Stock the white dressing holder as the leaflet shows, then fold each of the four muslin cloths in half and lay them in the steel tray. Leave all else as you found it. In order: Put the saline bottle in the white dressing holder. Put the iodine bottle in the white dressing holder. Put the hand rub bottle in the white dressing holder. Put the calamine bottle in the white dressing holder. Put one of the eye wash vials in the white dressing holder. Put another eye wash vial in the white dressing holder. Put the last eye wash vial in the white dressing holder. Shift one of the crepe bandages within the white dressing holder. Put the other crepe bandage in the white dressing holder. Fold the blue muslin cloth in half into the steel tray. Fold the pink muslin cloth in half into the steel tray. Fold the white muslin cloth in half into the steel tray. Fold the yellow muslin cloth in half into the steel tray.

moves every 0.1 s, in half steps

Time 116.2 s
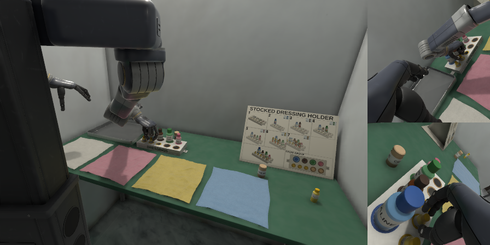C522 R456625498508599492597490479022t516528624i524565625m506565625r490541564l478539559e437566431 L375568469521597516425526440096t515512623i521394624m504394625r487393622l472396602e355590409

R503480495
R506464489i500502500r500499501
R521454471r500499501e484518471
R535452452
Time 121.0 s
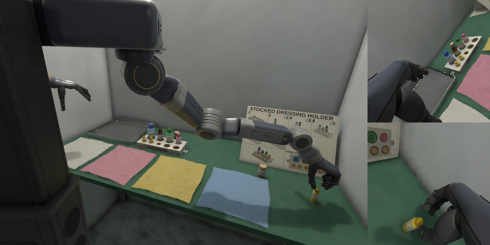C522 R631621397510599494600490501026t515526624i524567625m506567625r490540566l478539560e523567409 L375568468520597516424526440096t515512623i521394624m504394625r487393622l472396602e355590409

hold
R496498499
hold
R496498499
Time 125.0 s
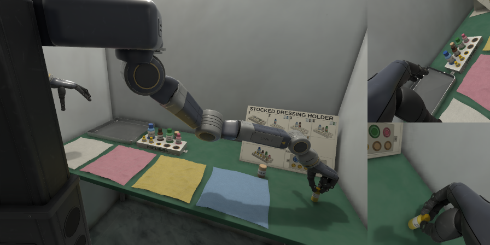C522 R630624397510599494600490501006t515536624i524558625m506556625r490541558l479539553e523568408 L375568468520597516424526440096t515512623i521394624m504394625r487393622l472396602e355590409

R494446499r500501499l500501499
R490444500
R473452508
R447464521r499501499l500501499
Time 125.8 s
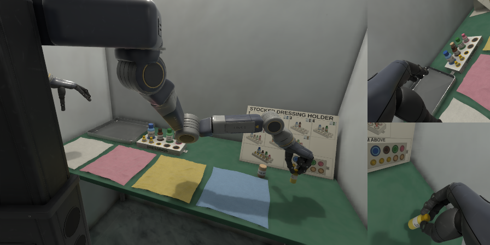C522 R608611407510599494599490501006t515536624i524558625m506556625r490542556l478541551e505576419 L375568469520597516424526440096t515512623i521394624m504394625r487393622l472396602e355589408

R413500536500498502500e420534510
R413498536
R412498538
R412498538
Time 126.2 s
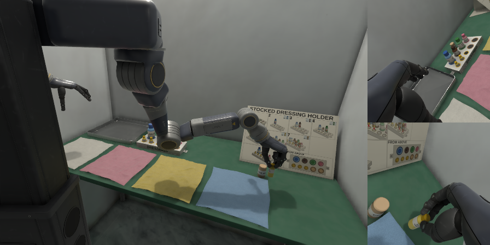C522 R589611416510599494599490502006t515536624i524558625m506556625r490542556l478541551e487584419 L375568469520597516424526440096t515512623i521394624m504394625r487393622l472396602e355590409

R413498536
R413498536
R414500538500498502500
R414500538
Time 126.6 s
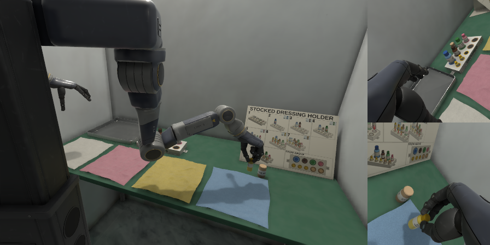C522 R571610425510599494599490503006t515536624i524558625m506556625r490542556l478541551e471590410 L375568469520597516424526440096t515512623i521394624m504394625r487393622l472396602e355590409

R413500536
R413498536
R414500538
R414500538
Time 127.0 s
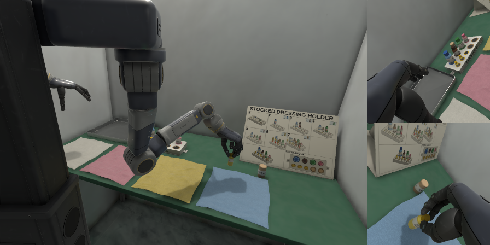C522 R552610433510599494599490503006t515536624i524558625m506556625r490542556l478541551e464594394 L375568468520597516424526440096t515512623i521394624m504394625r487393622l472396602e355590409

R414500538498498502500
R414500538
R414500540500502502500
R417502542500504502500
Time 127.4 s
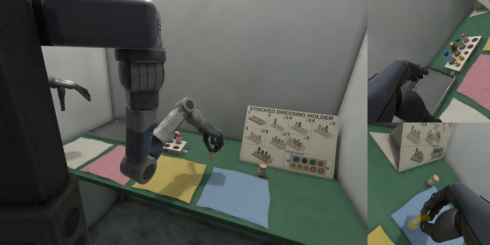C522 R533609442510599494599490503006t515536624i524558625m506556625r490542556l478541551e465596384 L375568468520597516424526440096t515512623i521394624m504394625r487393622l472396602e355590409

R419502545500506500500e479496519
R420502549500510500500e466494535
R419502551500510502500
R423502551500510502500
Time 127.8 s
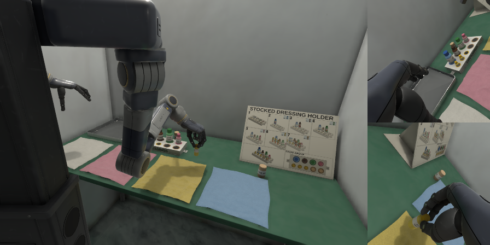C522 R515610453509599493599490497006t515536624i524558625m506556625r490542556l478541551e460595389 L375569469520597516425526440096t515512623i521394624m504394625r487393622l472396602e355590409

R423502551498510500500
R423502551498512500500
R423500551500510502500
R425500550500510502500
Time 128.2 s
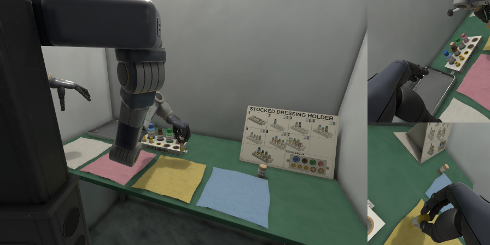C522 R498610465509599492599491489006t515536624i524558625m506556625r490542556l478541551e451591399 L375568469520597516425526440096t515512623i521394624m504394625r487393622l472396602e355590409

R423502551500510500500
R423502551500510500500
R425500550502510502500
R427500554502510502500
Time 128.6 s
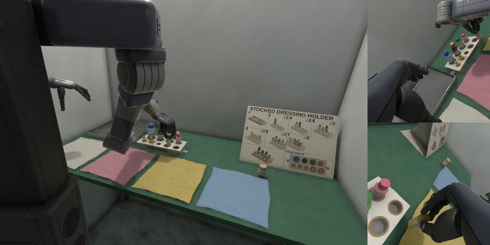C522 R481611476508599492598491481006t515536624i524558625m506556625r490542556l478541551e442584409 L375568469520597516425526440096t515512623i521394624m504394625r487393622l472396602e355590409

R432502559500506500500
R438502566t500510497i499492497m500497498r500501499l500501500
R450506563e479448555
R463512550
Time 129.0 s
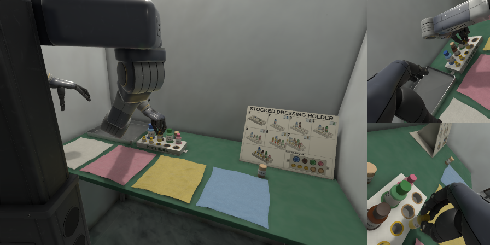C522 R468612491508599491597490479006t514536624i525557625m506556625r490543556l478542551e436574421 L375568469521597516425526440096t515512623i521394624m504394625r487393622l472396602e355589408

R478518533
R493524516
R499520504
hold
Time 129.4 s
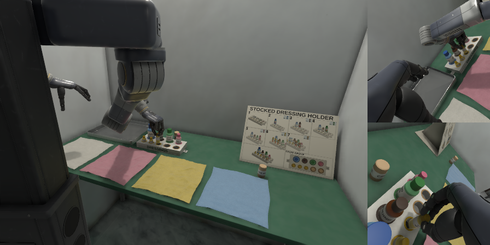C522 R466616494508599491597490479006t513536624i525557625m506557625r490543556l478542551e437570425 L375568469521597516425526440096t515512623i521394624m504394625r487393622l472396602e355589408

Rt503510497i498494498m500496499
hold
hold
hold
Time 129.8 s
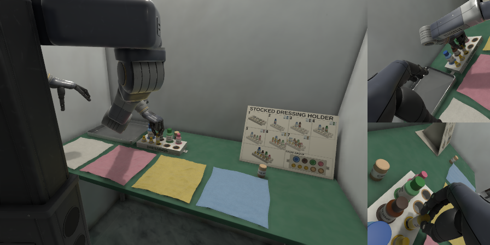C522 R466616494508599491597490479006t514536624i524557625m506556625r490543556l478542551e437571425 L375569469521597516425526440096t515512623i521394624m504394625r487393622l472396602e355589408

hold
R504500499
R506500499
hold
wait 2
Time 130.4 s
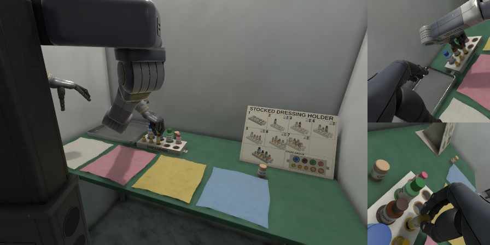C522 R467616494508599491597490479006t514536624i524557625m506556625r490543556l478542551e437571425 L375568469521597516425526440096t515512623i521394624m504394625r487393622l472396602e355589408

R502504498
R504508497
R504506497
hold
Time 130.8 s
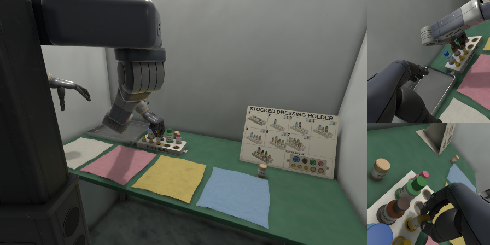C522 R467618494508599491597490479006t514536624i524557625m506556625r490543556l478542551e437571425 L375568469521597516425526440096t515512623i521394624m504394625r487393622l472396602e355589408

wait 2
R502500498
R502504498
R502506498t503510497i498493497
R502504498
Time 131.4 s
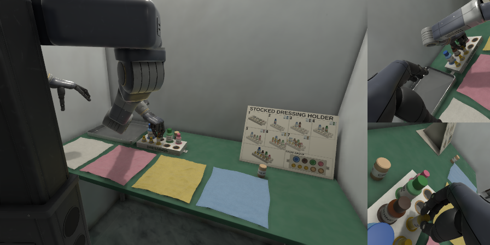C522 R467619494508599491597490479006t514536624i524557625m506556625r490543556l478542551e437571425 L375568469521597516425526440096t515512623i521394624m504394625r487393622l472396602e355589408

R502504498
R502506498
R502506498
hold
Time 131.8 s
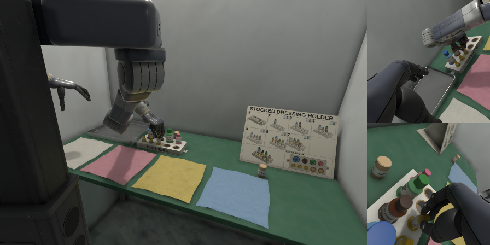C522 R467620494508599491597490479006t515535624i524557625m506556625r490543556l478542551e438571425 L375568469521597516425526440096t515512623i521394624m504394625r487393622l472396602e355589408

hold
hold
R502502498
R502508498
R502510498
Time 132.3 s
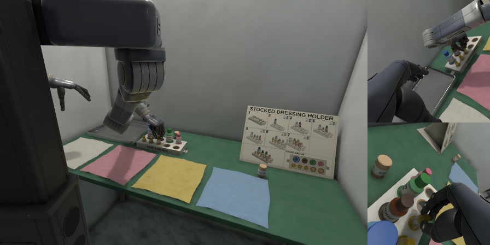C522 R467621494508599491597490479006t515535624i524557625m506556625r490543556l478542551e438571425 L375568469521597516425526440096t515512623i521394624m504394625r487393622l472396602e355589408

R502510498
R500510498
R500510498
R502510498
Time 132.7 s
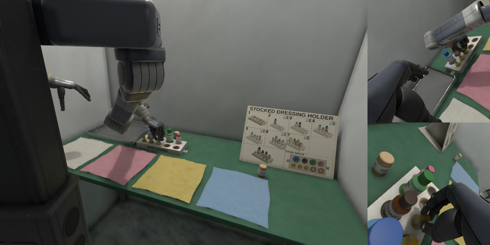C522 R467624494508599491597490479006t515535624i524557625m506556625r490543556l478542551e438572425 L375568469521597516425526440096t515512623i521394624m504394625r487393622l472396602e355589408

R502510498
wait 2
Rt502508498i499494499m500497499
Rt501503500i500498500m500499500
Rt500499500i500501500m500501500
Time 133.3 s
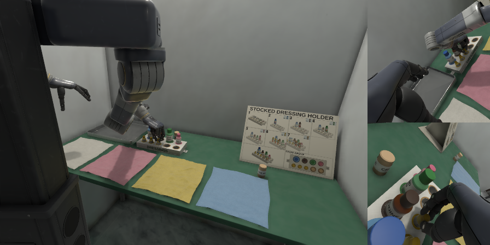C522 R467625494508599491597490479007t515535624i524558626m506556625r490543556l478542551e439572425 L375568468521597516425526440096t515512623i521394624m504394625r487393622l472396602e355589408

Rt500498500i500502500m500502500
Rt500497499i500503499m500504499
Rt500496500i500504500m500505500
Rt500495500i499506500m500507500r500498504l501498503
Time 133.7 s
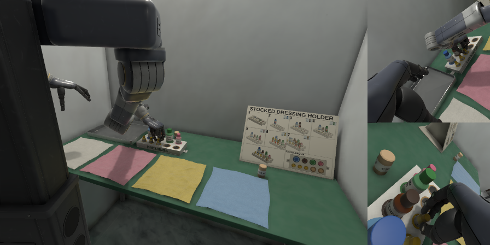C522 R467625494508599491597490479014t515532624i524561625m506560625r490543556l478542551e439572425 L375569469521597516425526440096t515512623i521394624m504394625r487393622l472396602e355589408

Ri499504500r500499504l500499503
Rr500498507l500499504
hold
Rr500500504
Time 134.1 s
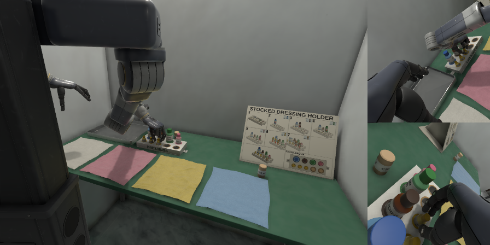C522 R467625494508599491597490479022t514528624i523565625m506565625r490540563l478541555e439572425 L375568469521597516425526440096t515512623i521394624m504394625r487393622l472396602e355589408

Rr500500502l501498503
Rr500500502l501498503
Rl501499503
Rr500500501
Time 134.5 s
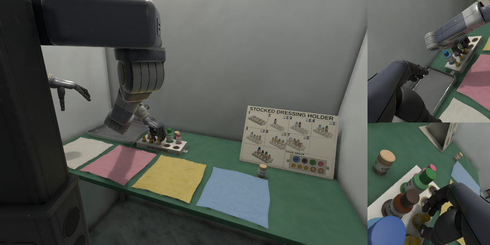C522 R467625494508599491597490479022t514528624i523565625m506565625r490540565l479539559e439572425 L375568469521597516425526440096t515512623i521394624m504394625r487393622l472396602e355589408

R502496498
R504478497
R504460497
R507446496502494502500
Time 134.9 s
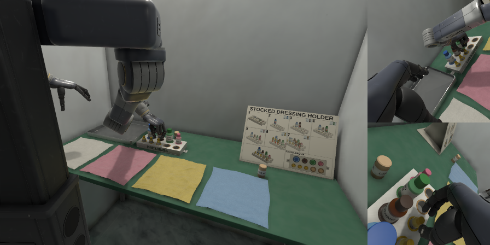C522 R468619494508599492597491480022t514528624i523565625m506565625r490540566l479539559e438572425 L375569469521597516425526440096t515512623i521394624m504394625r487393622l472396602e355589408

R511442496505490503500
R509464494505492503500
R505488497
hold
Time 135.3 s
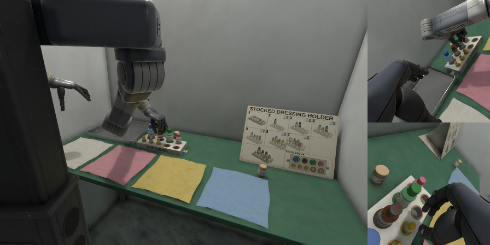C522 R469613494506600495598493484022t514528624i523565625m506565625r490540566l479539559e437573422 L375568468521597516425526440096t515512623i521394624m504394625r487393622l472396602e355589408

hold
hold
R513472502505486503500t501495500i500505500m500505500
R526448507509472506500t501487500i500513500m500513500e499512484
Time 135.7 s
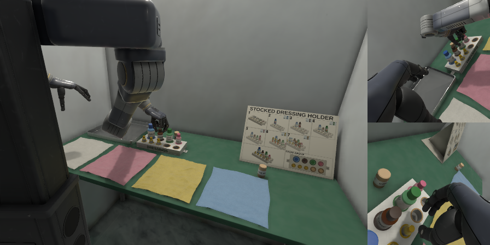C522 R471609495505600497599495491028t515526624i524568625m506568625r490540566l479539559e437574421 L375569469521597516425526440096t515512623i521394624m504394625r487393622l472396602e355589408

R535456521507468507500t500488500
R540476537503466504500
R545490550500466502500
R544498556500466502500
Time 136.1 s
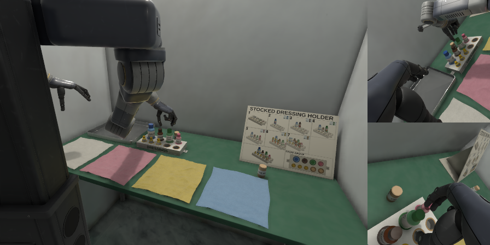C522 R479604504502600500599498517048t515516624i524578625m506578625r490540566l479539559e440575423 L375568469521597516425526440096t515512623i521394624m504394625r487393622l472396602e355589408

R545500558500464502500
R545498558500464502500
R544500554500466502500
R541506551500468502500
